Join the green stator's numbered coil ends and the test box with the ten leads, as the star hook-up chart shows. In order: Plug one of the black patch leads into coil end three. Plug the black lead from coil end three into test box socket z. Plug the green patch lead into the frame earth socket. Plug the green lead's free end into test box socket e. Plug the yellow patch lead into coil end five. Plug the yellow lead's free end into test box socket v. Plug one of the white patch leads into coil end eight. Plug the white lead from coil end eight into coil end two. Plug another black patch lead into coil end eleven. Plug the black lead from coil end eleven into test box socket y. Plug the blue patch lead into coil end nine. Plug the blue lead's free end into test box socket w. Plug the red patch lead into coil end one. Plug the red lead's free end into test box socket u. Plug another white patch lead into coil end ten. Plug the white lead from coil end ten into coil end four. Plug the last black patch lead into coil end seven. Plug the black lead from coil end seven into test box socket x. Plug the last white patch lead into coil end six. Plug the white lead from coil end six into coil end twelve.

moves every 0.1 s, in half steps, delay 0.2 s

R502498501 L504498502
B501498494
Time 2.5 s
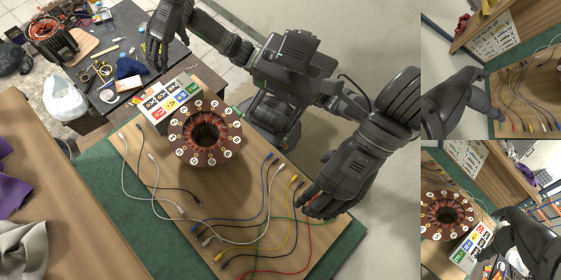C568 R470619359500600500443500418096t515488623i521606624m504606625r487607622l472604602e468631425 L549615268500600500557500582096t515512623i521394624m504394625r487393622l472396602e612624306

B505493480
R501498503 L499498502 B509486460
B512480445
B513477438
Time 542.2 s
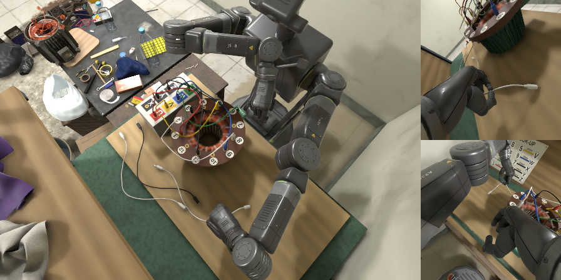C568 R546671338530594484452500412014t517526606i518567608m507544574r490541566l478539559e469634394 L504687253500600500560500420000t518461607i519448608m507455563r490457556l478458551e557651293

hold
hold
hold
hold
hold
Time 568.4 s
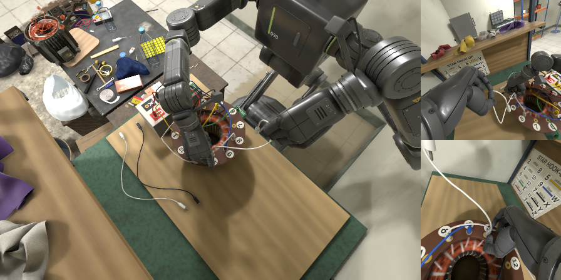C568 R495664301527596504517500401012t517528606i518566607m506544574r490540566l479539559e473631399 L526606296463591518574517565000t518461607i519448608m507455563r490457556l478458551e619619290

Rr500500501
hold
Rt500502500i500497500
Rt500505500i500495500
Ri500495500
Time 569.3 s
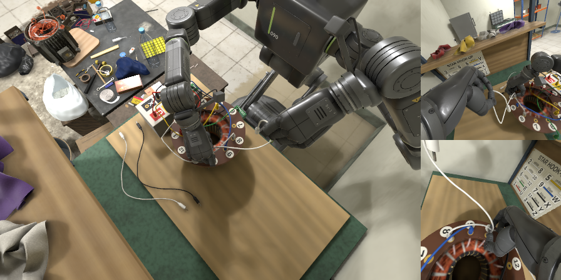C568 R495664301527596505517500401005t517532606i518560608m506543575r490540566l479539559e473630399 L526606296463591518574517565000t518461607i519448608m507455563r490457556l478458551e619619290

Rt500503500i500495500
Rt500499500i500494500
Rt500500499i500498499
Rt501506497i501494496m500500498r500500499l500500499
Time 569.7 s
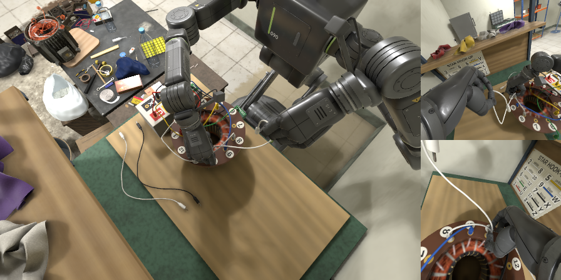C568 R495664301527596505517500401002t517533607i518556609m506543575r490540566l479539559e473629399 L526606296463591518574517565000t518461607i519448608m507455563r490457556l478458551e619619290

Rt501513494i502489493m500500497r500500497l500500498
Rt502518490i503484489m500500497l500500497
Rt502519489i502483488m500500497r500500497
Rm500500497r500500497l501500497
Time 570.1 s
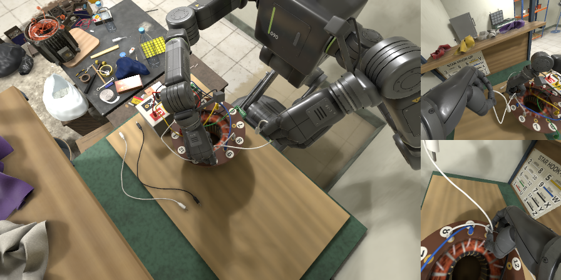C568 R495664301527596505517500401001t517533607i522555609m506543572r490540565l479539558e473629399 L526606296463591518574517565000t518461607i519448608m507455563r490457556l478458551e619619290

Rt503515492i501487491m500500497r500500497
Rt503512494i501489493m500500497r500500497l501501498
Rt503514492i502487492m500500497r500500497l500500498
Rt503516491i503485491m500500497l500500498
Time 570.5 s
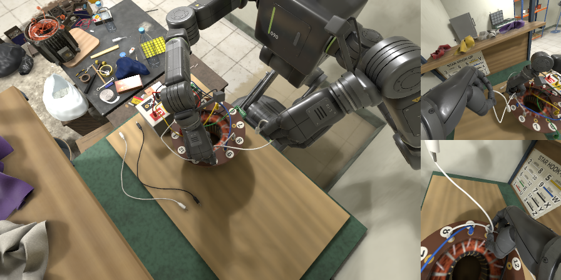C568 R495664301527596505517500401001t516533607i519555609m506544568r490540561l479540555e473629399 L526606296463591518574517565000t518461607i519448608m507455563r490457556l478458551e619619290

Rt503518489i504484489m500500497r500501497l500500498
Rt503519488i504483488m500500497l500501498
R500502504t504524484i505479484m500501498
R498508504t505528479i507475479r500501499l500501499
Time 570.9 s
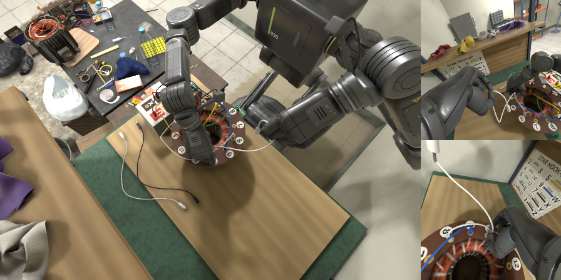C568 R495664301527596505517500401001t517533607i519555609m506544565r490540558l479540552e473629399 L526606296463591518574517565000t518461607i519448608m507455563r490457556l478458551e619619290

R497516505t505529479m500501499r499502499l500501499
R497524505
R496528507
Ri506474479r500501499
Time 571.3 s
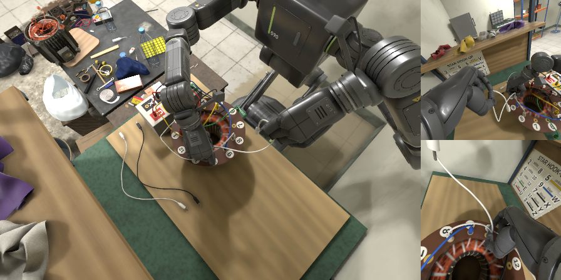C568 R495664301527596504517499401001t518534607i519555608m506545563r490542556l478541551e473630399 L526605296463591517574517565000t518461607i519448608m507455563r490457556l478458551e619619290

hold
R501520507
hold
R501522507
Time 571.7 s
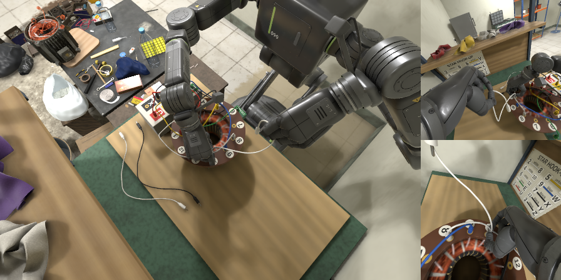C568 R495665301527596504517499401001t519534607i519556608m506545563r490543556l478542551e473631400 L526606296463591518574517565000t518461607i519448608m507455563r490457556l478458551e619619290

R500526509
R499530511
R499532511
hold
hold
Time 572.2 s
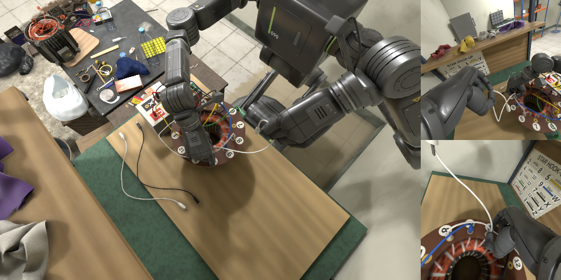C568 R495666301528596503517499401001t519535607i519556608m506545563r490543556l478542551e473631400 L526605296463591518574517565000t518461607i519448608m507455563r490457556l478458551e619619290

R499520506
R500510504
R501502503
R502494501
hold
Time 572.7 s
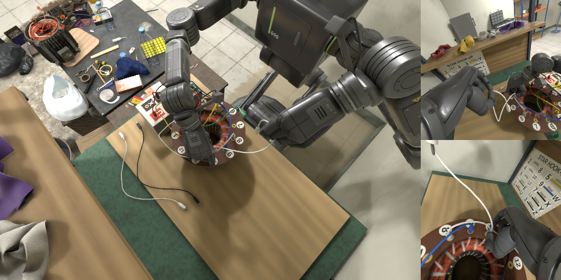C568 R495666301527596504517500401001t519535607i519557608m506545563r490543556l478542551e473631400 L526606296463591518574517565000t518461607i519448608m507455563r490457556l478458551e619619290

R503494504
hold
Rt503528478i506473478
hold
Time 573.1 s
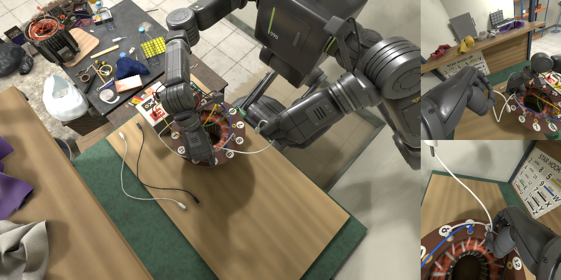C568 R495665301527596505517500401000t518535608i519556609m506545563r490543556l478542551e473631399 L526606296463591518574517565000t518461607i519448608m507455563r490457556l478458551e619619290

R501496503
R501498503
R501502503t504528479i506473479
Rt503522485i505479484m500500502r500499502l500499501
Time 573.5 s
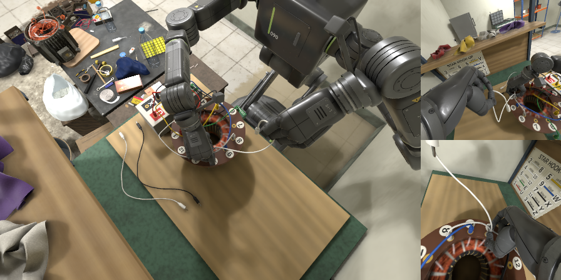C568 R495665301527596505517500401000t518535608i519556609m506545563r490543556l478542551e473631400 L526605296463591518574517565000t518461607i519448608m507455563r490457556l478458551e619619290

Rt500509493i501494494m500500506r500499504l501499503
Rt500498499i500505499m500497509r500498508l501498507
Rt499496500i499507499m500497506r500499505l500499505
Rt499495501i499507500m500500505l500499503
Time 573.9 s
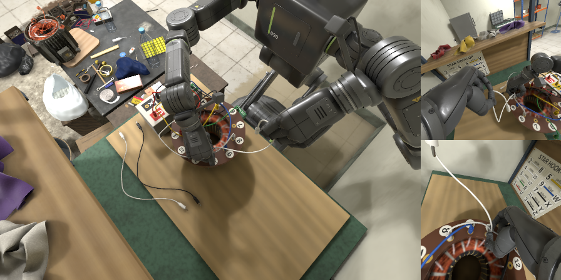C568 R495665301527596505517500401001t518535607i518557608m506544567r490542558l478540553e473631399 L526606296463591518574517565000t518461607i519448608m507455563r490457556l478458551e619619290

Rt499496499m500501503r500500502l500500502
Rt500499499i500501500m500501502
Rt500497499i500502500m500501502r500500502
Rt500496500i500503500r500500502l500500502
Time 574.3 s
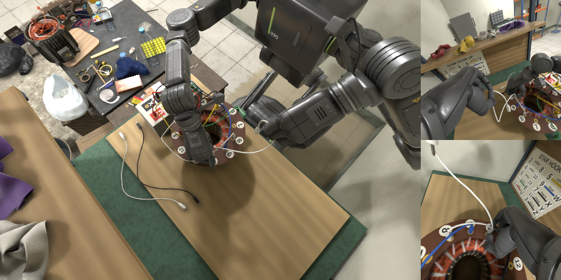C568 R495666301527596505517500401008t517530606i518564607m506543573r490541564l478539558e473631399 L526606296463591518574517565000t518461607i519448608m507455563r490457556l478458551e619619290

R501496503t500497500
Rt499493501i499507500l501500501
R501490503t499494500
R498476504
